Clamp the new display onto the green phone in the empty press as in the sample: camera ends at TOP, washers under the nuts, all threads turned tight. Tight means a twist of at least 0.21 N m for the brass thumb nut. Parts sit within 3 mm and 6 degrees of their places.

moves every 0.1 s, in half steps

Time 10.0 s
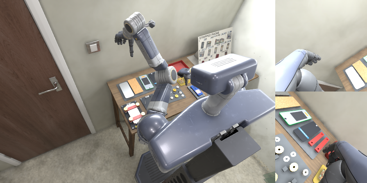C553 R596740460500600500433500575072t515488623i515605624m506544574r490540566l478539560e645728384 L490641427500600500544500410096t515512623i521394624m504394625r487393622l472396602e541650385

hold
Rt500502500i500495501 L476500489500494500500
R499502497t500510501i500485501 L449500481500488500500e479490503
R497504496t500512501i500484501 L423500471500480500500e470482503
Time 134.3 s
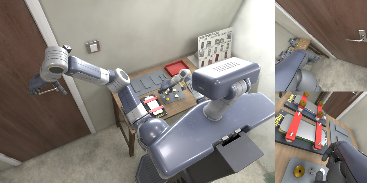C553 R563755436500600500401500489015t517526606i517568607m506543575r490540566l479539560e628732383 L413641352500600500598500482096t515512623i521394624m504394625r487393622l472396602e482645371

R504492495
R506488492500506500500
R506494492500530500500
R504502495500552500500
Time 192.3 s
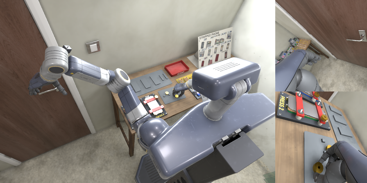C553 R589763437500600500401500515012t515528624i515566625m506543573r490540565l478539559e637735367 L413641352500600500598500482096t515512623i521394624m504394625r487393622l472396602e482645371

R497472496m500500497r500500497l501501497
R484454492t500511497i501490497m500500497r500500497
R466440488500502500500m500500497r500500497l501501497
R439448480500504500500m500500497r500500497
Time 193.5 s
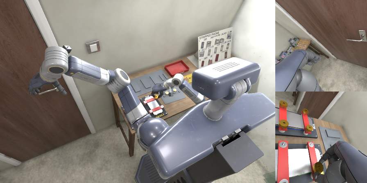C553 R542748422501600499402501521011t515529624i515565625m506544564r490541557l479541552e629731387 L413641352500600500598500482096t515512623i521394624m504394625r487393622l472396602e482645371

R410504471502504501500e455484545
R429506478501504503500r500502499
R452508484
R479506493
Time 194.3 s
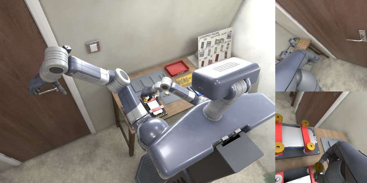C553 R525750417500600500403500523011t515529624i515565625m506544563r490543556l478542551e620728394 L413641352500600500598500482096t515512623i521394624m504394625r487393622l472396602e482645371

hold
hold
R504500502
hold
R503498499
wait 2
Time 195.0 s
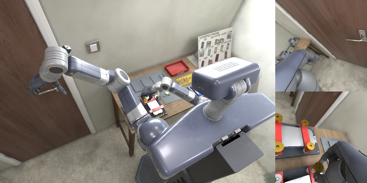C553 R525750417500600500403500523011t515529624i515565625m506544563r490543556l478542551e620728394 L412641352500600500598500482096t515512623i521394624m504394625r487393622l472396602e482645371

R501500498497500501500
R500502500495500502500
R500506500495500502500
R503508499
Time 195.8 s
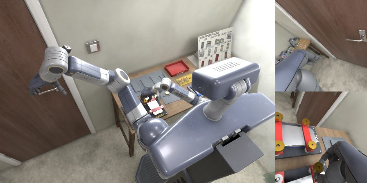C553 R524753417499600497403500524011t515529624i515565625m506544563r490543556l478542551e620729392 L412641352500600500598500482096t515512623i521394624m504394625r487393622l472396602e482645371

hold
hold
hold
R505498498t500505499i501495499
R509496495502500501500t500499500i500499500
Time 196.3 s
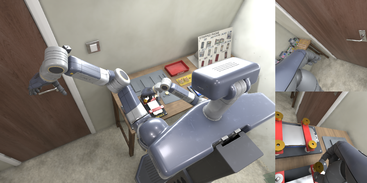C553 R525754417499600497403500524011t515529624i515566625m506544563r490543556l478542551e620729392 L412641352500600500598500482096t515512623i521394624m504394625r487393622l472396602e482645371

R514496493504500500500t500498500i500501500
R521496492505500498500t500496500i500501499
R526498501504500497500t500495500i500500499
R529498514t500494500i501499499m500499503r500499502l500499501
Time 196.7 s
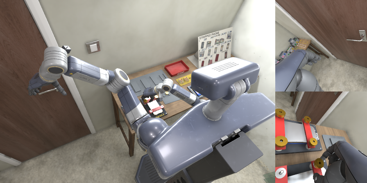C553 R527753417500600500403500523020t515526624i514577626m506545563r490543556l478542551e622730389 L412641351500600500598500482096t515512623i521394624m504394625r487393622l472396602e482645371

R533500513m500500506r500497503l501497503
R536500503i502493499m500498507r500498506l500498505
R530500488t500498500i502492499m500500506r500499504l500499503
R519498474t500499501i502492500m500500505r500500503l500500502
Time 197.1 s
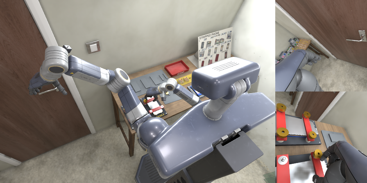C553 R534753418500600500403500524022t515521624i514575625m506543571r490541561l478539555e625732385 L413641352500600500598500482096t515512623i521394624m504394625r487393622l472396602e482645371

R503498466i502493500m500501504r500500502l501500502
R488500464r500500502e498500499
R477502469r500500502
R470502479i500505501r500500502l500500502
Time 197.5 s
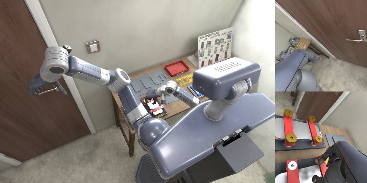C553 R532753412500600500403500524018t515521625i516564624m506544574r490541563l479539557e625733383 L413641351500600500598500482096t515512623i521394624m504394625r487393622l472396602e482645371

R471502495i500508501r500500502
R475500511i499510502r500500502l500500502
R487500523i498511502
R499500530i498510501
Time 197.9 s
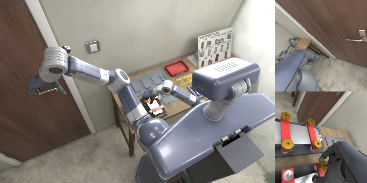C553 R527753413500600499403500523023t515521625i516574626m506544574r490541565l478539559e622731388 L412641351500600500598500482096t515512623i521394624m504394625r487393622l472396602e482645371

R513500533i498507500
R527500528i498502499
R533498515i499497499
R532498502i499495500
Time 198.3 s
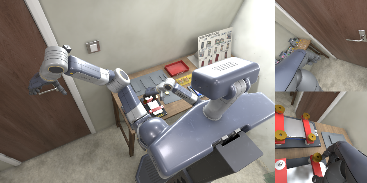C553 R532753419500600500403500524026t515521625i514580625m506544574r490541566l478539559e624731388 L412641352500600500598500482096t515512623i521394624m504394625r487393622l472396602e482645371

R526500488i500493500
R516500474i501492500
R502500468i502491499
R487500461i502492499
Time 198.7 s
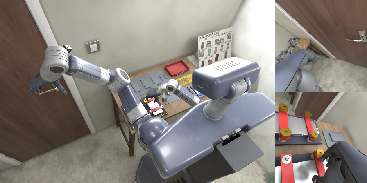C553 R535753416500600500403500525021t515521625i515569624m506544574r490541566l478539559e626733383 L413641352500600500598500482096t515512623i521394624m504394625r487393622l472396602e482645371

R474500461
R468500474i501504501
R468502494i500507502
R473502510i499510502
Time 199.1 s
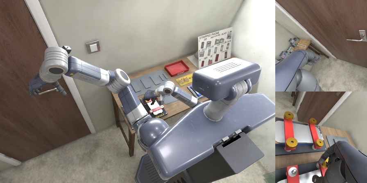C553 R529753411500600500403500523019t515521625i517566624m506544574r490541566l479539559e623732385 L413641351500600500598500482096t515512623i521394624m504394625r487393622l472396602e482645371

R485500524i499511502
R498500532i498510501
R515500534i498507501e508492517
R527498528
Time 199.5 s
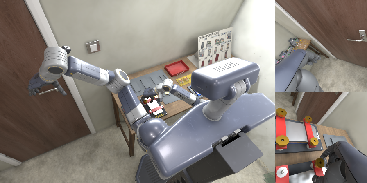C553 R529754417500600500403500523026t515521625i515581626m506544574r490541566l479539559e622730389 L412641352500600500598500482096t515512623i521394624m504394625r487393622l472396602e482645371

R532498517t500499500i499498500
R531500504i499494499
R526500488i500492499
R515498476i501492499
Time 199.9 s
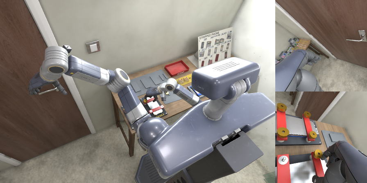C553 R534754418500600500403500524026t515520625i513579626m506544574r490541566l479539559e626732385 L413641352500600500598500482096t515512623i521394624m504394625r487393622l472396602e482645371

R502498468i502491499
R487500461i502492500
R475500460i502497500
R468500474i501504501
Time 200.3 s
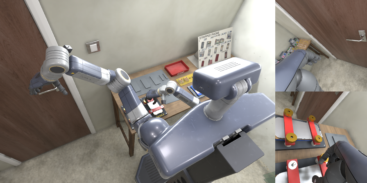C553 R532753412500600500403500524019t515520625i516565624m506544574r490541566l479539559e625733383 L413641351500600500598500482096t515512623i521394624m504394625r487393622l472396602e482645371

R468502494i500507501
R473502511i499509502
R486500525i499511502
R500500533i498510501
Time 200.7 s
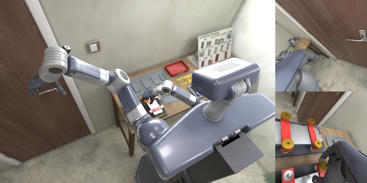C553 R527754413500600499403500523024t515520625i516574626m506544574r490541566l479539559e622731388 L412641351500600500598500482096t515512623i521394624m504394625r487393622l472396602e482645370

R515500534i498507500
R524498529
R530498516i499497500
R533498504i499494500
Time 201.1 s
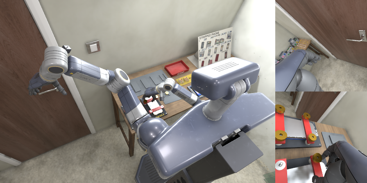C553 R532754419500600500403500524028t515520625i514582626m506544574r490541566l479539559e624731388 L412641352500600500598500482096t515512623i521394624m504394625r487393622l472396602e482645371

R527500489i500492500
R517500477i501490499e508506482
R502500468i502489499
R487500461i502491499
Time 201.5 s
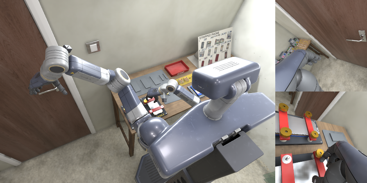C553 R535754416500600500403500525021t515520625i515568624m506544574r490541566l479539559e626733383 L413641352500600500598500482096t515512623i521394624m504394625r487393622l472396602e482645371

R474500461
R467500476i501503501
R469502495i500507502
R474502512i500509502
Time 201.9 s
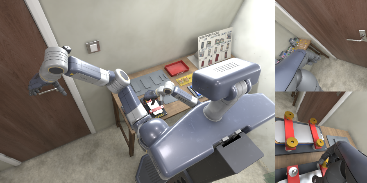C553 R529754411500600499403500523019t515520625i517564624m506544574r490541566l479539559e623732385 L412641351500600500598500482096t515512623i521394624m504394625r487393622l472396602e482645370

R486500525i499511502
R496500531i498512501
R502500525i498510501
hold
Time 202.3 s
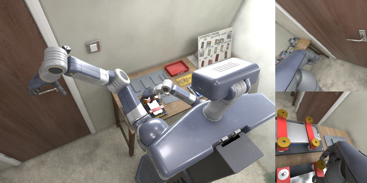C553 R527754416500600500403500523026t515520625i515578626m506544574r490541566l479539559e622730389 L412641352500600500598500482096t515512623i521394624m504394625r487393622l472396602e482645370

Ri498501500
R503498499i499497500
Ri500495500
hold
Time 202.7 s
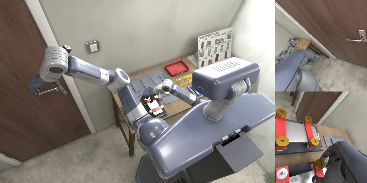C553 R527754416500600500403500524026t515520625i514578626m506544574r490541566l479539559e622730389 L412641352500600500598500482096t515512623i521394624m504394625r487393622l472396602e482645371

R501498498i501494499
Ri501494499
Ri501494499
R504498497i500494499
Ri500493499
hold
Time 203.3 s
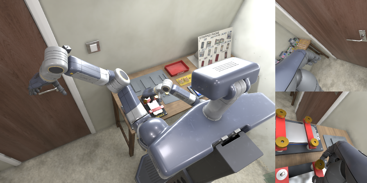C553 R527754416500600500403500524025t515520625i514576626m506544574r490541566l479539559e622730389 L412641352500600500598500482096t515512623i521394624m504394625r487393622l472396602e482645371

R510498502i501493499
R520498514i501492499
R523498522
R520494527i501489498
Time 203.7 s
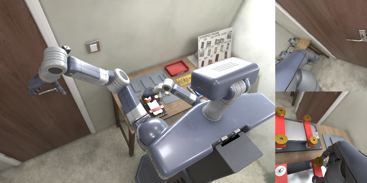C553 R529754418500600500403500523026t515520625i515579626m506544574r490541566l479539559e623730389 L412641351500600500598500482096t515512623i521394624m504394625r487393622l472396602e482645370

R525488527i501487498
R530478521500504500500
R547476526500510500500t500501500i499502501e521498497
R572482536500518500500i499505501e532506479
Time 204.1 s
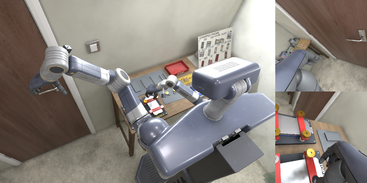C553 R536750424500600500404500527020t515520625i516567624m506544574r490541566l479539559e626730389 L413641352500600500598500482096t515512623i521394624m504394625r487393622l472396602e482645371

R588490543500522500500i499506501
R593494548500524500500
R594498548500524500500
R596500549501524498500
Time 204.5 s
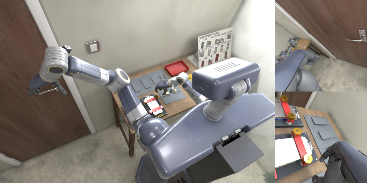C553 R556749435499600500410499544023t515521625i515573625m506544574r490541566l479539559e632733380 L413641352500600500598500482096t515512623i521394624m504394625r487393622l472396602e482645370

R594500548501524498500
R594500548500524500500e517500482
R593506546500524500500e518498486
R591514547501522498500
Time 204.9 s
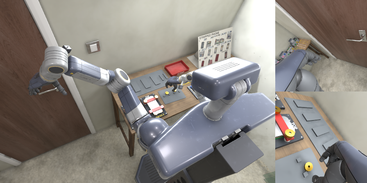C553 R577749446499600500420499560023t515521625i515573625m506544574r490541566l479539559e635734374 L413641352500600500598500482096t515512623i521394624m504394625r487393622l472396602e482645371

R572522536501520498500
R545530521500516500500
R522528510500508500500
hold
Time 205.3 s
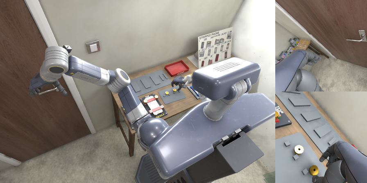C553 R588755451499600500427500569023t515521625i515573625m506544574r490541566l479539559e635735370 L413641352500600500598500482096t515512623i521394624m504394625r487393622l472396602e482645371

R503502499501502498500
hold
hold
R499506497
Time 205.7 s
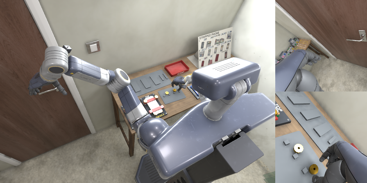C553 R588756452500600500428500569023t515521625i515573625m506544574r490541566l479539559e634735370 L413641352500600500598500482096t515512623i521394624m504394625r487393622l472396602e482645371

R498516499500498500500
R500522500
R501520498
R501518498
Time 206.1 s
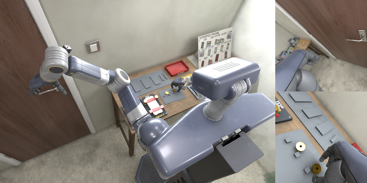C553 R588759452500600500427500569023t515521625i515573625m506544574r490541566l479539559e633736368 L413641352500600500598500482096t515512623i521394624m504394625r487393622l472396602e482645371

R501516498
R501510498
Rt500506499i500497500
R503500499t500507499i500491500
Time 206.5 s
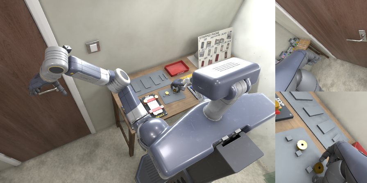C553 R588762452500600500427500569022t515521625i515572625m506544574r490541566l479539559e632736367 L413641352500600500598500482096t515512623i521394624m504394625r487393622l472396602e482645371

Rt500506500i500496500
Rt500504500i500495500
Rt500499500i500499500
Rt501503499i501494499m500500499
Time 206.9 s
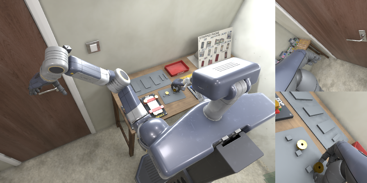C553 R588762452500600500427500569014t515527624i515567626m506544574r490541566l479539559e632736367 L413641352500600500598500482096t515512623i521394624m504394625r487393622l472396602e482645371

Rt501507498i501491498m500500497r500500497l500500498
R503496499t501510498i501489497l501500497
R501486498m500500497
R498472495500498500500t501511497i501490497m500500497r500500497l501501497
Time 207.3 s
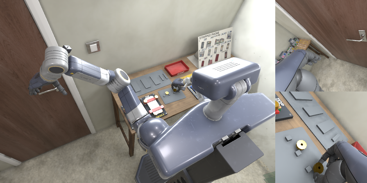C553 R588761452500600500427500569012t515527624i515565625m506544571r490541563l479539557e633736367 L413641352500600500598500482096t515512623i521394624m504394625r487393622l472396602e482645371

R491454482500492500500m500500497
R481442469500484500500m500500497r500500497l500500498
R465448448500478500500m500500497r500500497l500500498
R450462428499476502500e495502491
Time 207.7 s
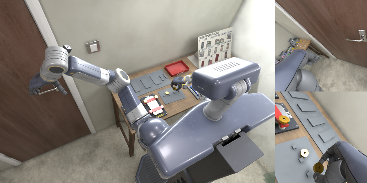C553 R583751445500600500420500560012t515528624i515565625m507544567r490540560l479540554e634735370 L413641352500600500598500482096t515512623i521394624m504394625r487393622l472396602e482645371

R442478416499474502500t501510498m500500497r500501497l500501498
R441490413500474500500
R441498413500474500500m500500497l500501498
R441500413500474500500
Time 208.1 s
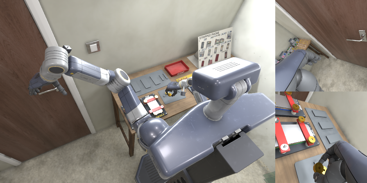C553 R570748427500600501410500543012t515527624i515564625m507544564r490541557l478541552e627737362 L413641352500600500598500482096t515512623i521394624m504394625r487393622l472396602e482645371

R443502414498474499500m500501498r499501499l500501499
R447504420498476499500
R460508439499480502500
R474510457499486502500
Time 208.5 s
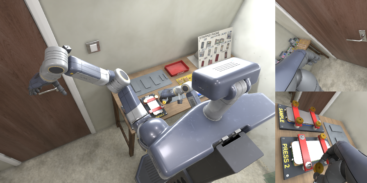C553 R558749410500600500404500527012t515527624i515564625m507545562r490542556l478542551e619738352 L412641352500600500598500482096t515512623i521394624m504394625r487393622l472396602e482645371

R487506476
R499502493500498500500
hold
hold
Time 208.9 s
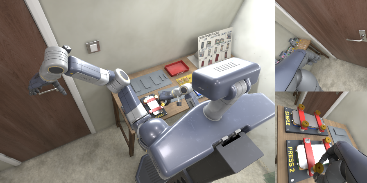C553 R556750407500600500403500523012t515527624i515564625m507545562r490542556l478542551e617738349 L412641352500600500598500482096t515512623i521394624m504394625r487393622l472396602e482645371

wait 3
R503500499
hold
hold
R503502499
